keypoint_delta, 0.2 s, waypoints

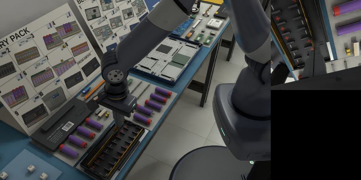R -59 638 545, 0 100 1, -86 0 52, 0. Camera 687, -1 68 74, 100 1 0

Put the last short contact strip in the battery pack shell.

R500501501499501498499501498
